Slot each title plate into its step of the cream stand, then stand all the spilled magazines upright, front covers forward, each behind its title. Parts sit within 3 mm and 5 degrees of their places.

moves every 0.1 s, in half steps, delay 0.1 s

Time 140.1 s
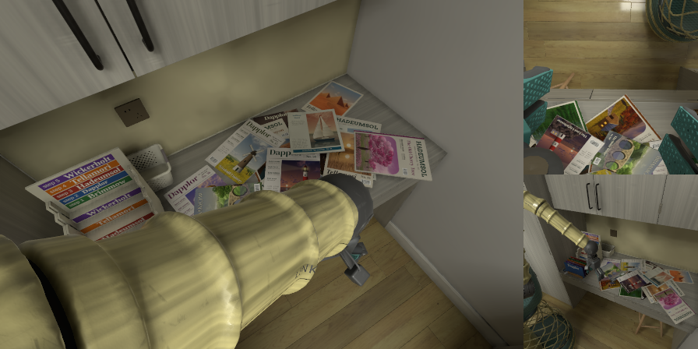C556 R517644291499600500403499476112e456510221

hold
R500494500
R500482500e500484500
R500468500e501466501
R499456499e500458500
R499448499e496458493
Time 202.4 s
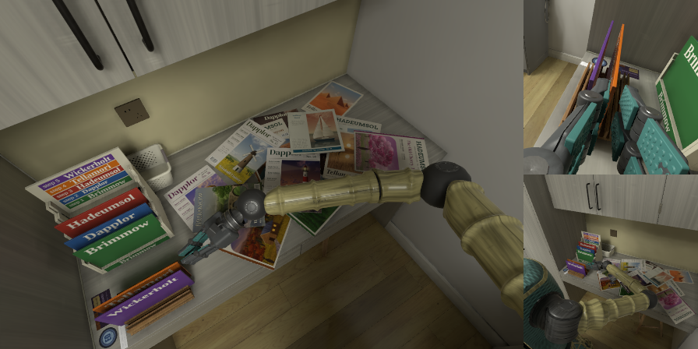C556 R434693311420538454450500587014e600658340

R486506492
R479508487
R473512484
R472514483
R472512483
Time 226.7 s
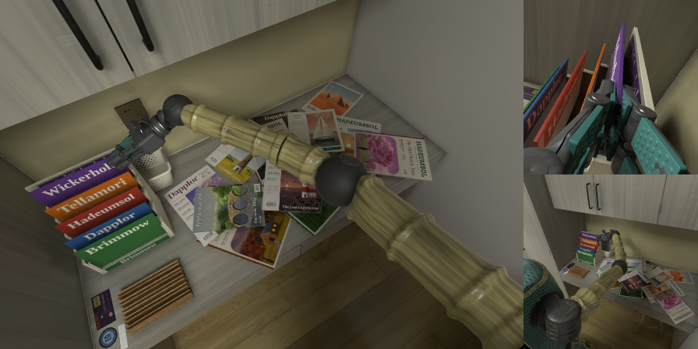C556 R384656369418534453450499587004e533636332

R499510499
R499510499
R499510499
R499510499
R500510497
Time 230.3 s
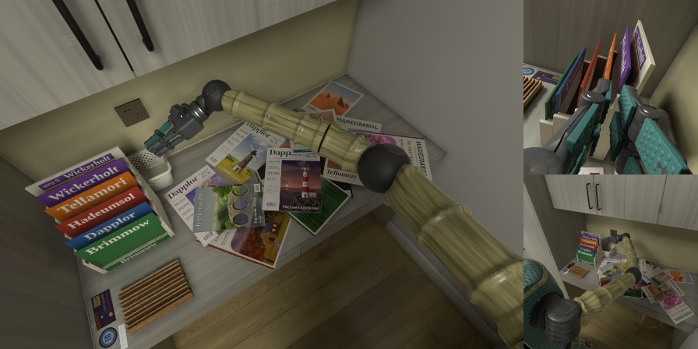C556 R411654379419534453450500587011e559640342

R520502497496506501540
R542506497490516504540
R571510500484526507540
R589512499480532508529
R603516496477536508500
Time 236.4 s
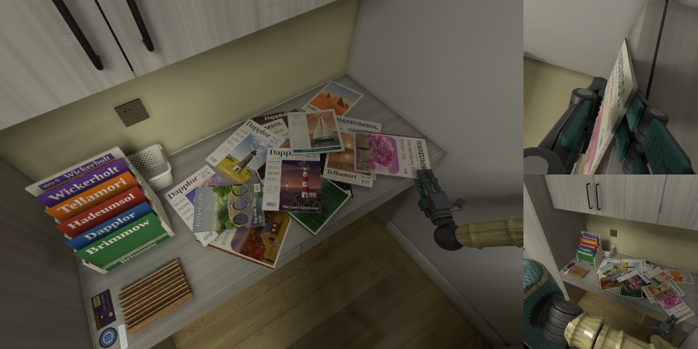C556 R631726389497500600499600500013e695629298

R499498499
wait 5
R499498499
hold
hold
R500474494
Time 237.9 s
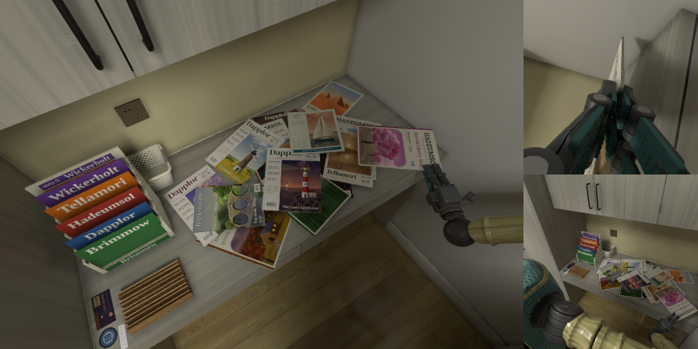C556 R631710387497501600501600499003e701619293

R455430497510482496500
R424446503513470493500
R401466506514462492500
R390478508514460492500
R385484510516458490500
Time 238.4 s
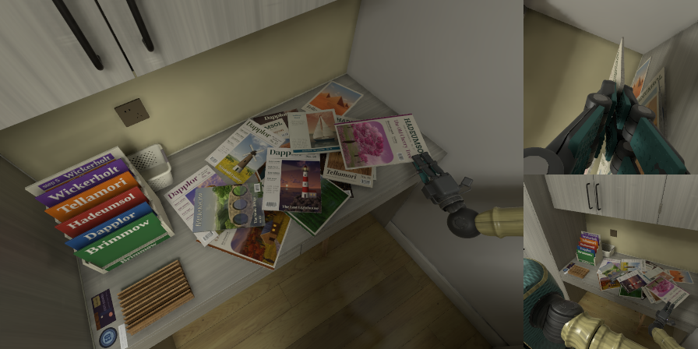C556 R613695388471494596506599508003e704613290

R383486510516456490500
R381486508514456492500e476530530
R381484508516458490500e473536530
R383484507516458490500e467530538
R383482507516458490500e463526542
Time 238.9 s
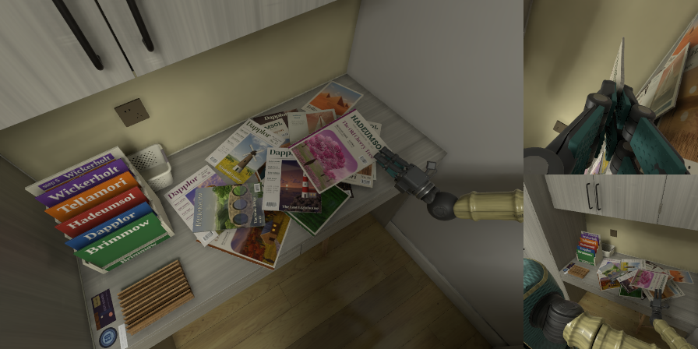C556 R581691390434488575510596525003e698620297

R381476508516458490500e458528545
R380470507518460490500
R380462507523462492500
R381456506524464493500
R384450506524466493500
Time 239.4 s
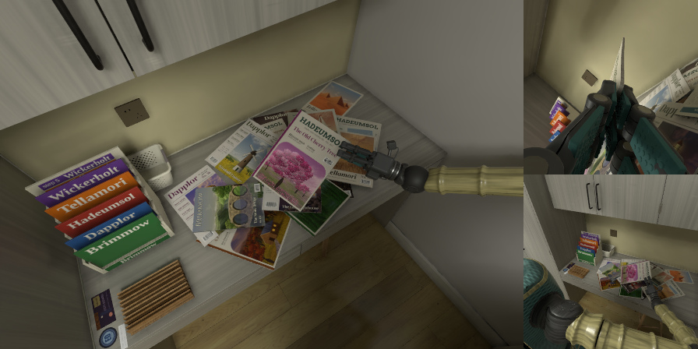C556 R549684392410486541507589545003e686626310

R387444506525470494500
R391436504528472497500e435504554
R394432501528474497500e434498552
R400430501530478499500
R401424503531480500500
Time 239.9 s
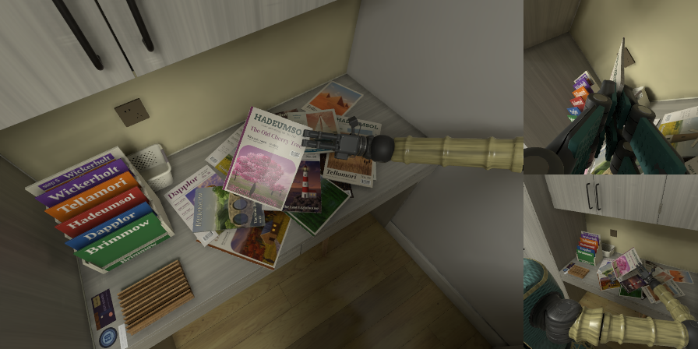C556 R520667393402485510496574568003e669625325

R401424500531478500500
R401424500531478500500
R402426501531480500500
R402424501531480500500
R402424501530480499500e407464542
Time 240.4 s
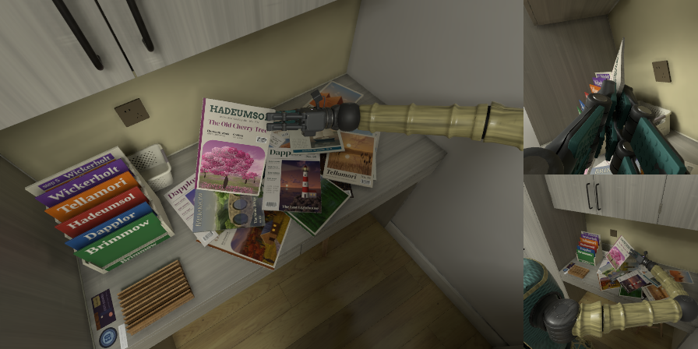C556 R493647394402488485481550584003e648617339

R402424501530480499500e407462537
R402424501531480500500e398454534
R402424501531480500500e395452528
R402424501531480500500e388452524
R404428500530480499500e387454517
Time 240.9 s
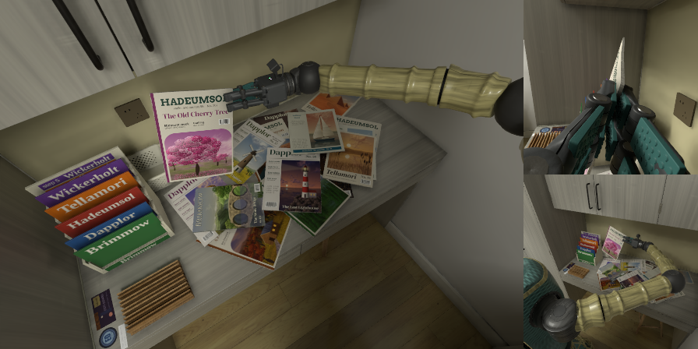C556 R466627394407499463463524590003e620603349

R415432500525482500500e393458511
R428446499523486500500e407464506
R449460500516490501500e431476501
R467472501510494501500e455488500
R484486501504498501500e476496501
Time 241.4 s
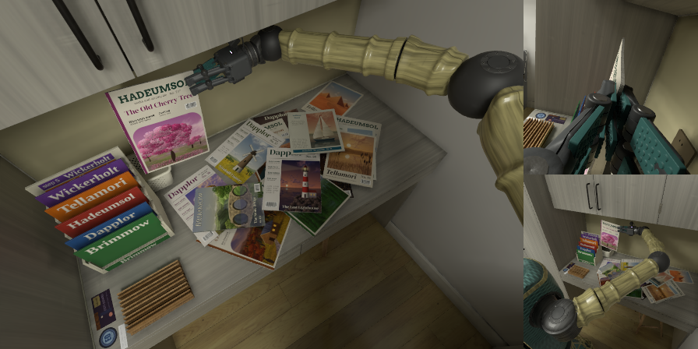C556 R447613395414510450450506587003e593592352

Re493500501
R501498499500500503500
hold
hold
R489498492500496500500
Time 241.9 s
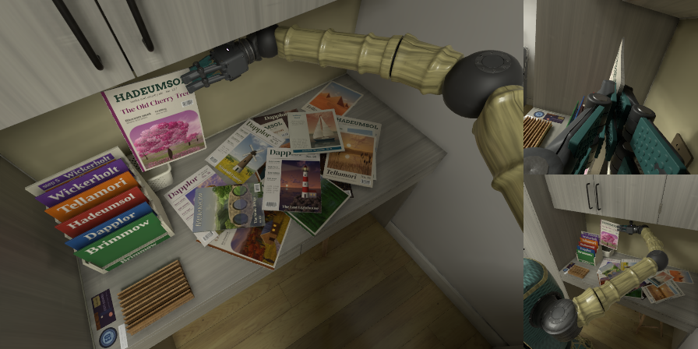C556 R446612395414510449450504586003e590591352

R479496484500494497500
R467494479500496497500
R462496476500498500500
R462498476
R462500476
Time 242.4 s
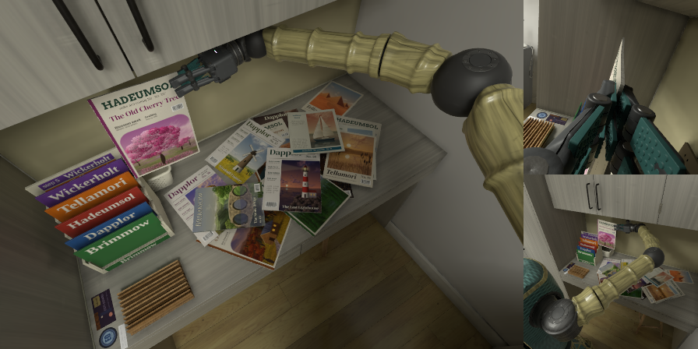C556 R439611390416512447447504585003e584590351

R460500475e475506500
R459500473e476508499
R451500470500500503500e469508497
R442500465499500504500e460512497
R438502463e460510494
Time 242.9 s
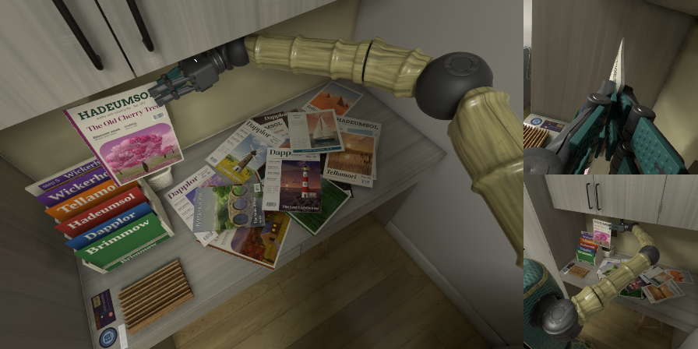C556 R426611383416511446446504584003e577591351

R439502462497500503500e458510494
R438500460e458508491
R432500458499502504500e452508491
R428498456e448510490
R431498459497500503500e449508486
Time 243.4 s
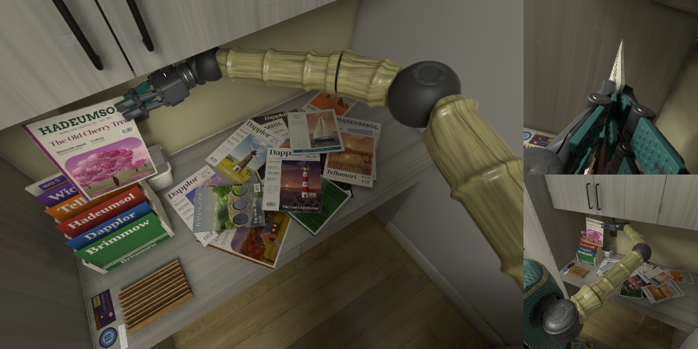C556 R408612372416509447447504585003e564592349

R438500463497500503500e452510486
R446498466e458512489
R460498475
R473498484
R486498492
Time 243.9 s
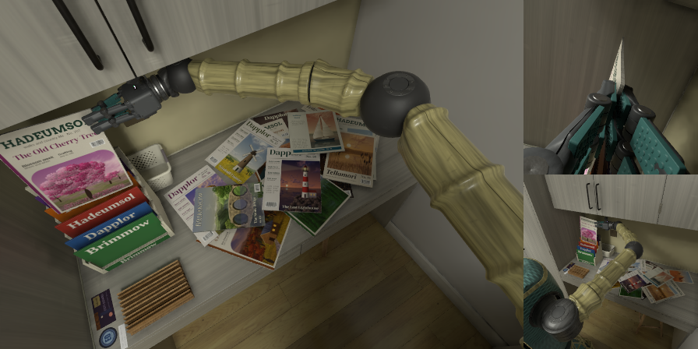C556 R394612364416508447447504585003e552594345

R496498496
hold
hold
hold
hold
R497508508499502501500
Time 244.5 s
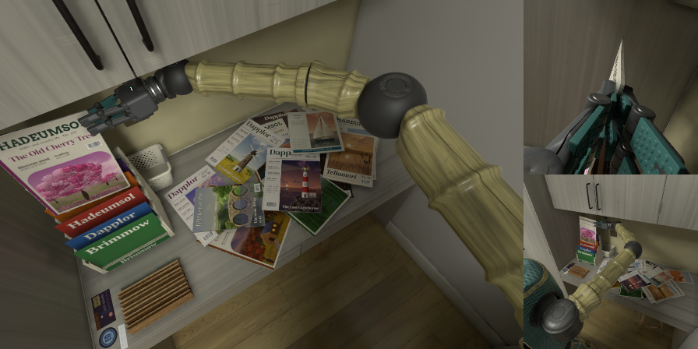C556 R393612363416508447447504585003e550594345

R493520516500504503500
R494534511500504503500
R497544503
R500544497
R503540497
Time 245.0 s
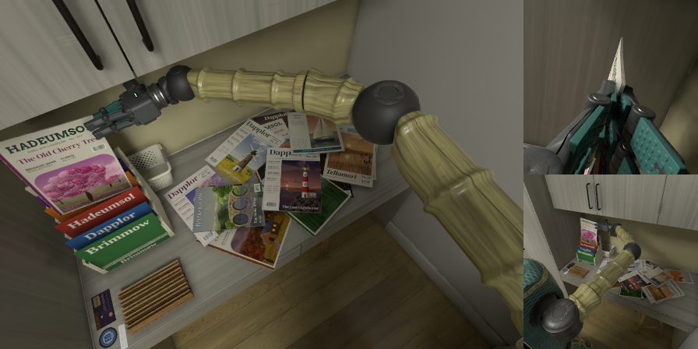C556 R392619365415507448449504586003e549599344

R504532499
R506522503
R506518503
R506520500
R503528500
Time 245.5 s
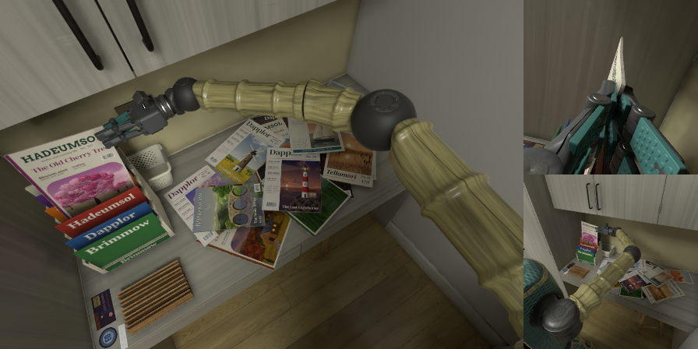C556 R393628366415507448449504586003e549603344

R499536499500500500500
R496540496500500497500
R493538493501500496500e493520496
R492532492503500497500
R493526493501500499500
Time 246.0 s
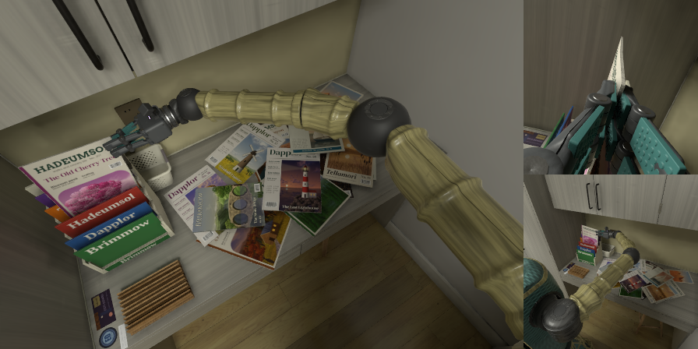C556 R392638365415510449449504586003e548608344

R497514494
R500504497
hold
hold
hold
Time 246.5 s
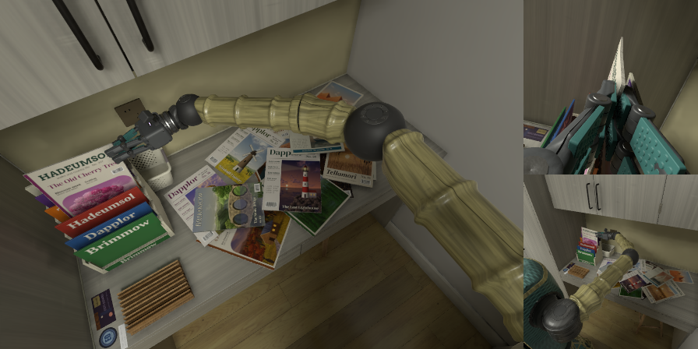C556 R391642364415511449449504586003e547610343

R500504500
R500508500
R500510500
R500508500
R501510499
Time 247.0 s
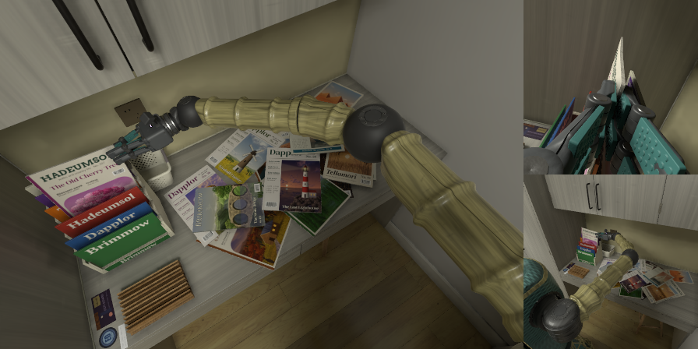C556 R391644364415511448449504586003e546611343

R501510499
R500510500
R500498500
hold
hold
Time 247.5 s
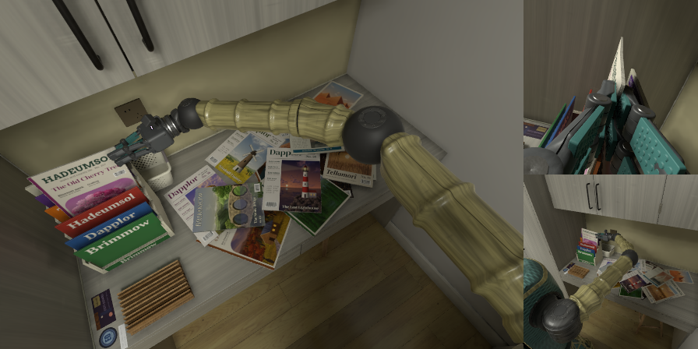C556 R391645364415511449449504586003e546612343

hold
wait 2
R500500500500500500515
R500500500501500499500
hold
hold
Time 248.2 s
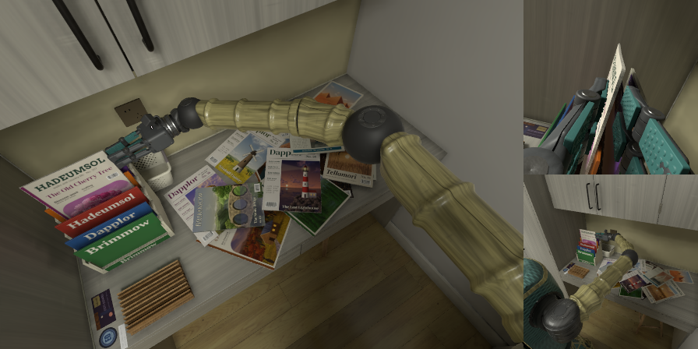C556 R391645364415512449449504586018e546611343

R501500499
R513500507501500496500
R528500517506500492537
R545498528508500486500
R555498533510500482500
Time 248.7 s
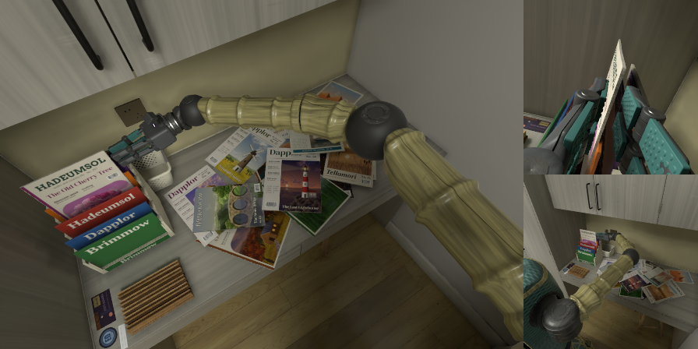C556 R394645366415516449449504586019e548609344

R558500535510500482500
R554502531510500482500
R544500527508500486500
R531498517507498490500
R516502510
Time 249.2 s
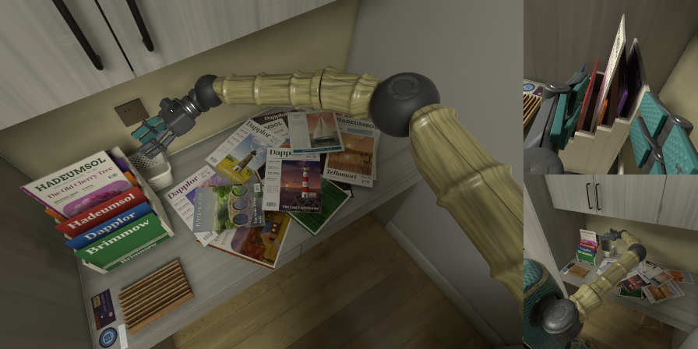C556 R409645375419532452450504587055e557596347

hold
R499500499
hold
hold
hold
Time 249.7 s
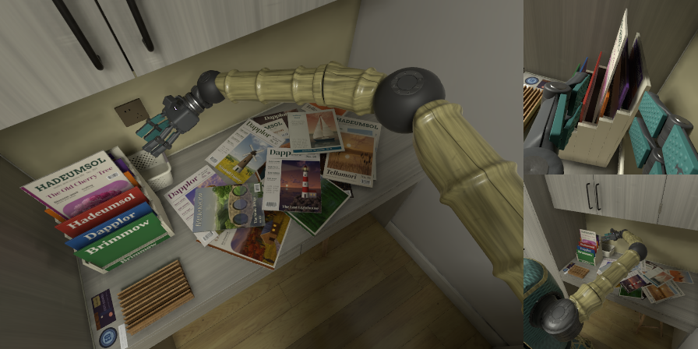C556 R411645376420535451449504586055e558594347

R517506511506498497460e511502503
R538512524513494496460
R562516537517488494460
R576522545523484494460
R586528555527482493481
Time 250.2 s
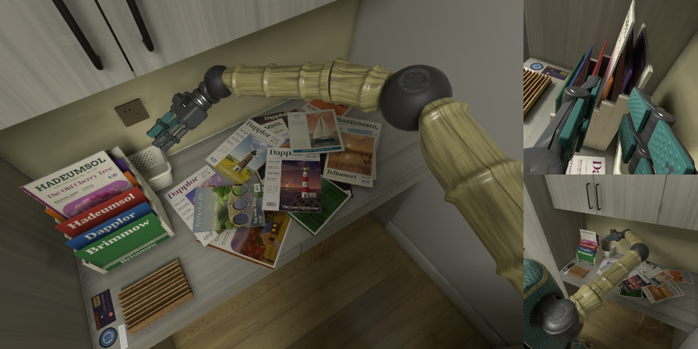C556 R419647381423541451445498584018e562593348

R595528561528482492500
R599528562530482490500e534488506
R600530561531480492500e534492506
R600534561531480492500e534496506
R598536561530482490500
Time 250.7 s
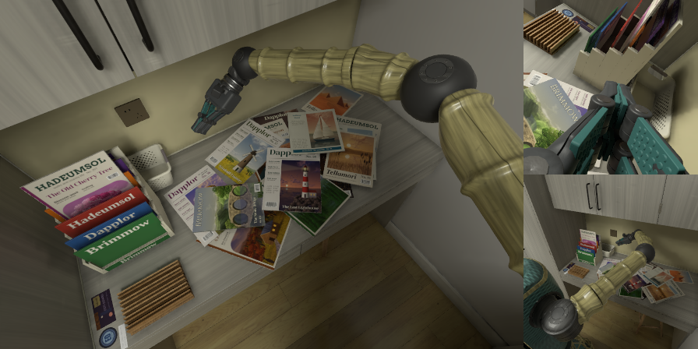C556 R444655397435559452432481571000e571590350

R599538559530484490500
R599538559530486493500
R598540558530486493500
R596544557528486494500e545504503
R595548555528488494500e547506504
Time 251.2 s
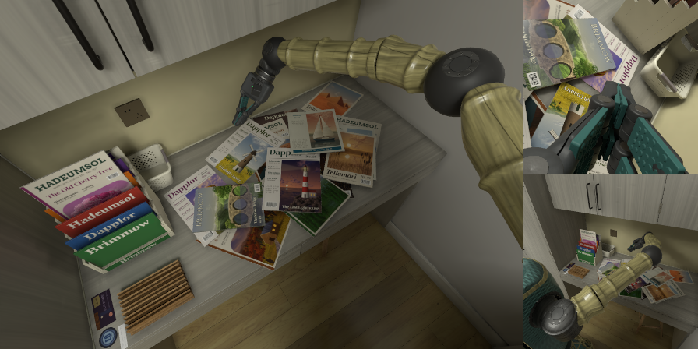C556 R472666414445575462421469553000e581589351

R595552552527490493500e548508503
R593550551527492496500
R593554551525492497500
R593556551525492497500
R592558550525494497500
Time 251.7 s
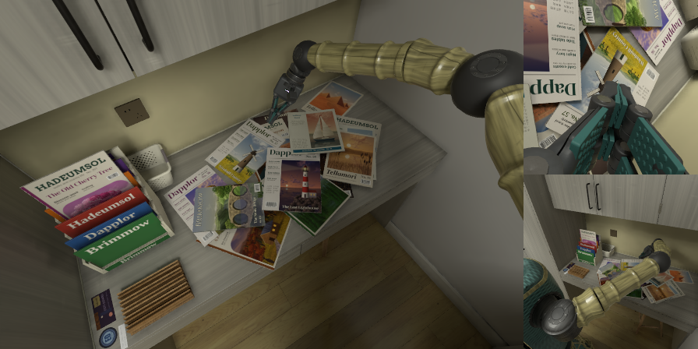C556 R498681429451584477416460536000e595592352

R590558548525496497500e552522499
R590558548525494497500e552530496
R590558548525494497500
R588558545524496499500
R575554538521496499500
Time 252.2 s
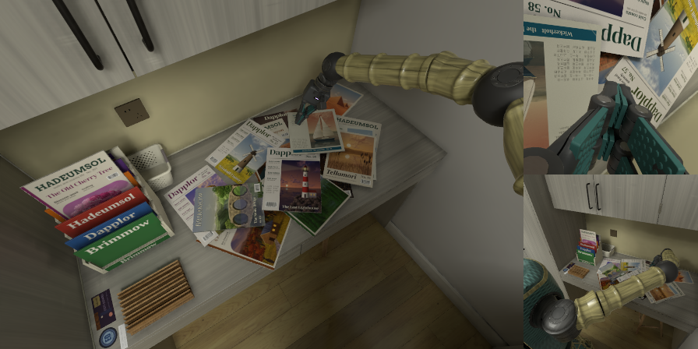C556 R523697443453588495413455521000e608599351

R558552530517496500500
R537550520511498500500
R520546511507500499500
R507540504
R500532500
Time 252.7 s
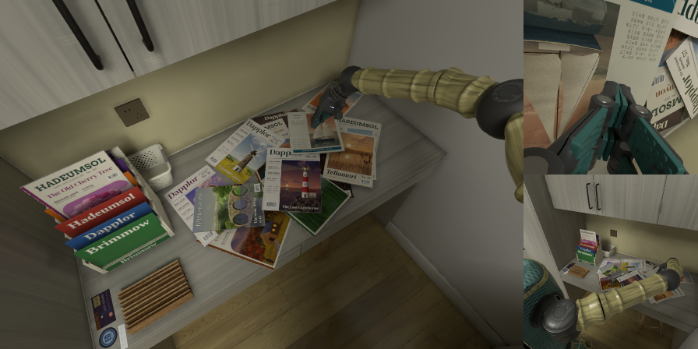C556 R538712450454588506412453512000e613608351

R499518499
hold
hold
hold
hold
R500504500
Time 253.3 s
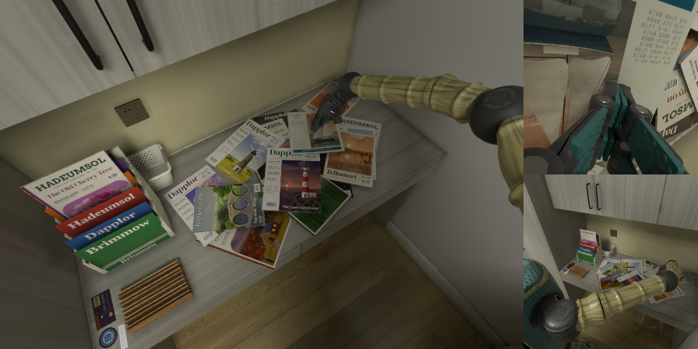C556 R538716450454588506412453512000e612611351

R500508500e501514499
R499510499
R499510499
R497510500
R497510500
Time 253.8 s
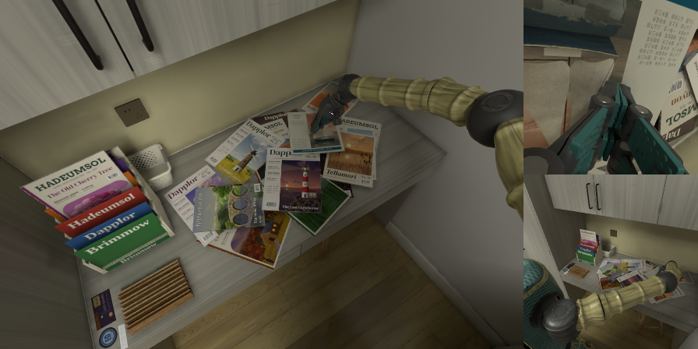C556 R538719450454589506412453512000e612613350

R499510499
R499510499
R499510499
R499498499
hold
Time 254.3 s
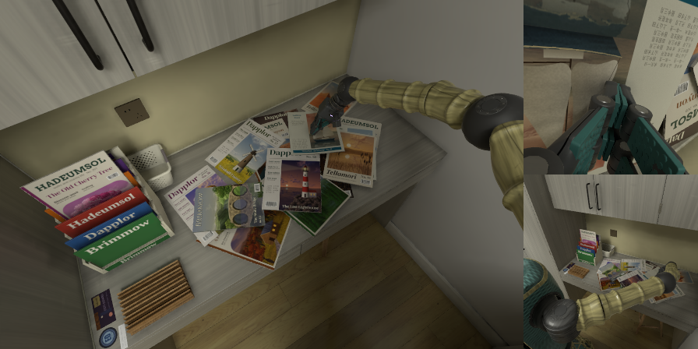C556 R538721451454588506412453512000e610615350

hold
hold
hold
hold
R499502499
R499508499
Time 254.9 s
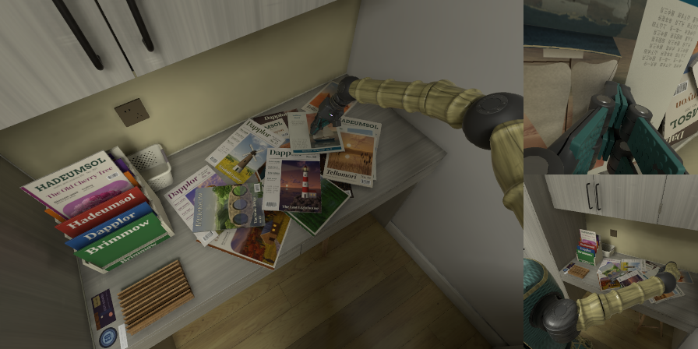C556 R538721451454589506412453512000e611615350

R499514499
R499514499
R501510493
R510512476
R518514459
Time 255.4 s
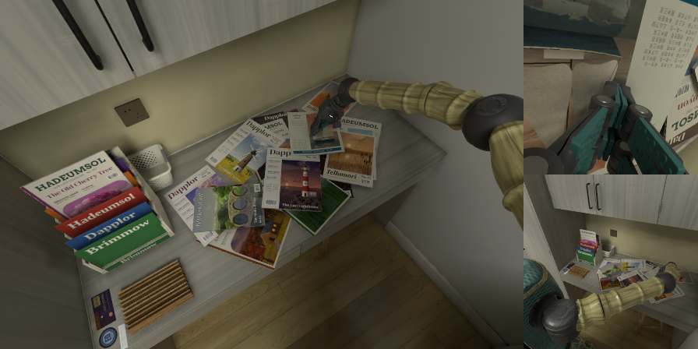C556 R538722450454588506413453512000e611615350

R527516448
R528518443
R530518442
R528518441
R528520441
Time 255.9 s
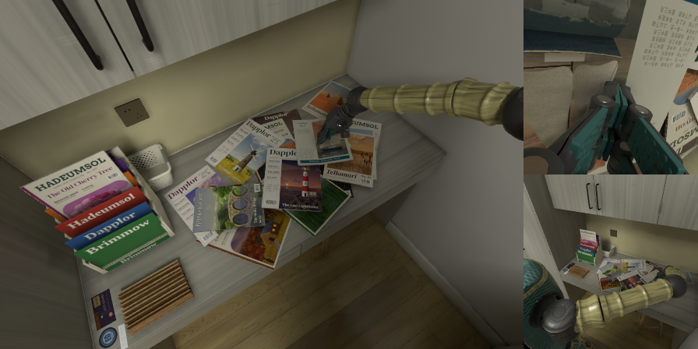C556 R544721437453588507413453512000e625607348

R530522439499498499500
R531522441
R531522441
R530522442
R528522443
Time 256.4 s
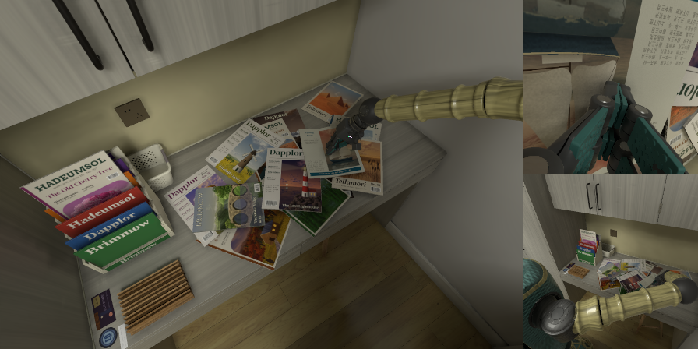C556 R551721422453588507413452511000e638599344

R523520452
R518520465
R511520477
hold
hold
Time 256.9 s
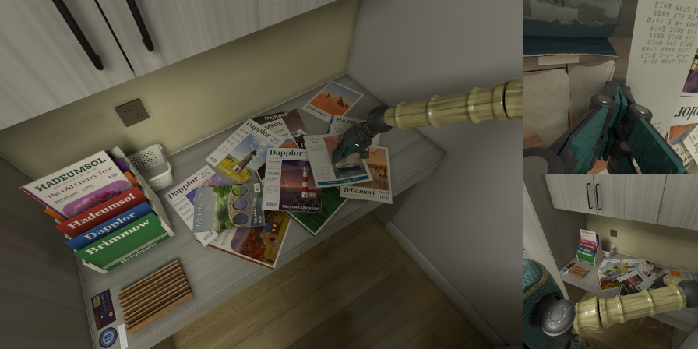C556 R555721414453588507413452511000e645594341

R500500494497498497500
R490482493497494500500
R463476494499484504500
R442480493500476506500
R449502494500480506500
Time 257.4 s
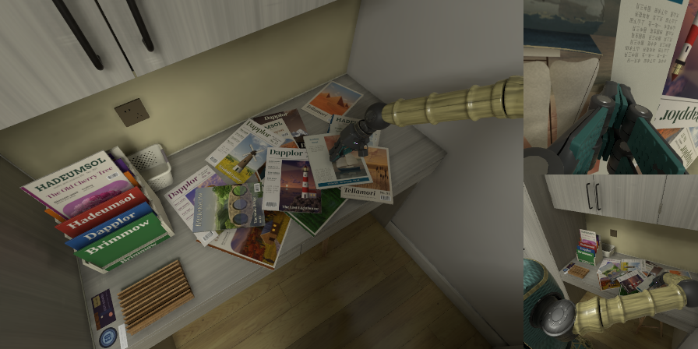C556 R550718412451587502413451504000e644594341

R470518496500488503500
R490518496e499524501
R497504500e504514499
Re500502500
hold
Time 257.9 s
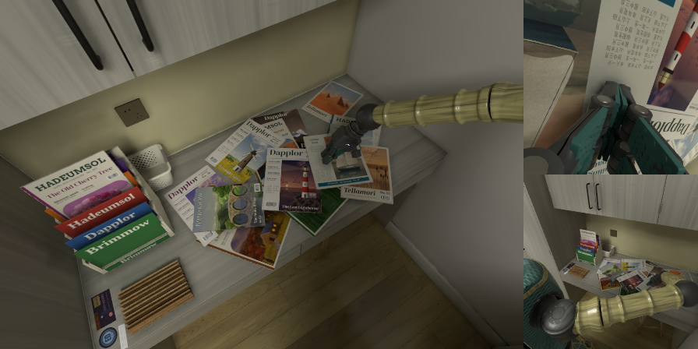C556 R545720412449586498414449497000e641599343

hold
hold
hold
R499502499
R497508500
R497512500
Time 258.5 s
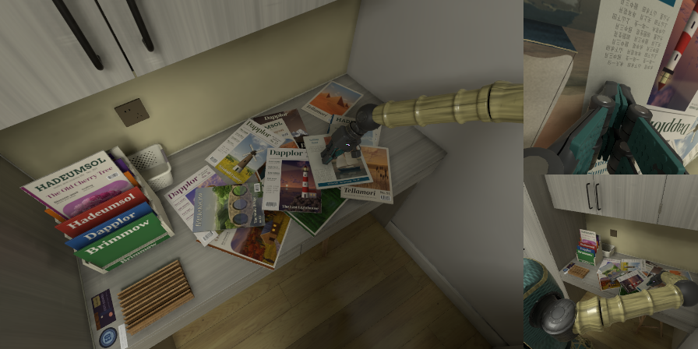C556 R544720412449586498414449497000e641599343

R500496500
hold
hold
R499500499
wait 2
R499502499
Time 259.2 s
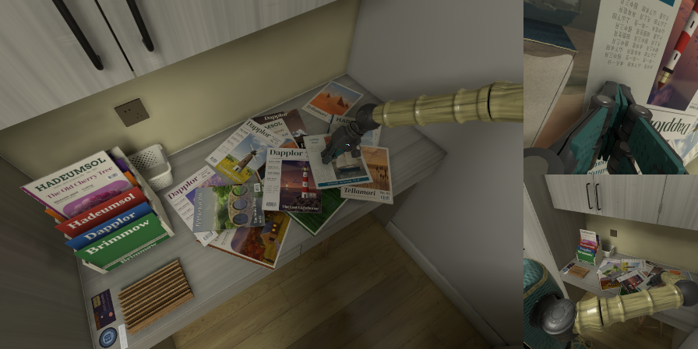C556 R545720412449586498414449497000e641599343

R499506499
R499508499
hold
R499504493
R496504479
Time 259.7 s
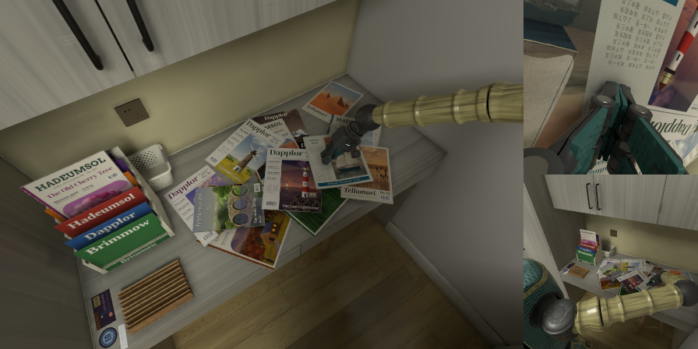C556 R544721412449586498414449498000e641599343

R494506466
R496506462
R497506460500500500500
R496508459
R497508460
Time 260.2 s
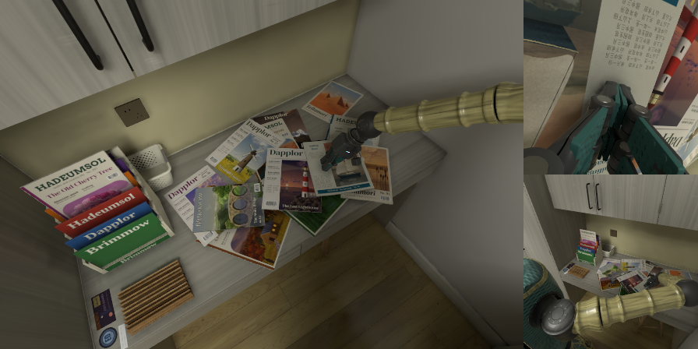C556 R543721403449586499414449498000e643596342

R497508460
R496508462
R494508463
R496508470
R499508482
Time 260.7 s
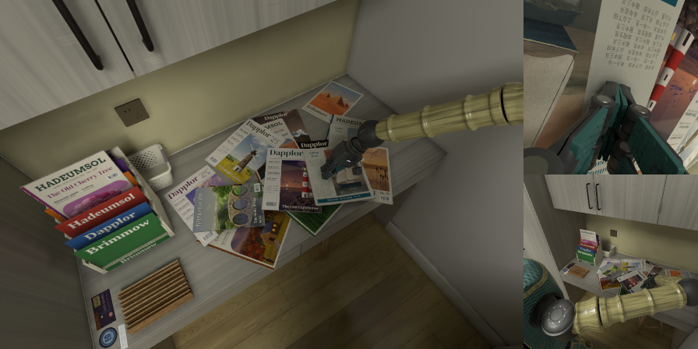C556 R542721394449586499414449497000e644592341

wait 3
R501512496
hold
R501510496
R500508492
R499508476
R497510463
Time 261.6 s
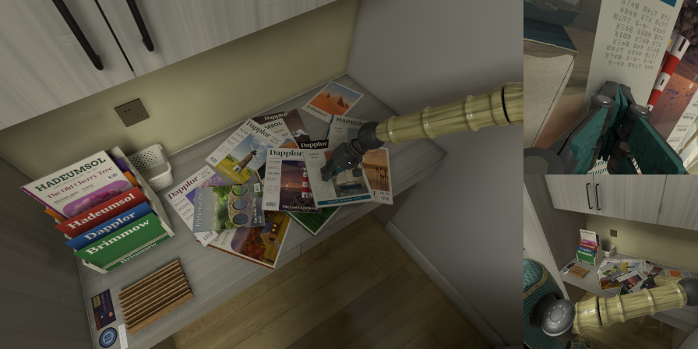C556 R542721393449586499414449497000e645591341

R497508460
R496508462
R496508462
R497508463
R496508462
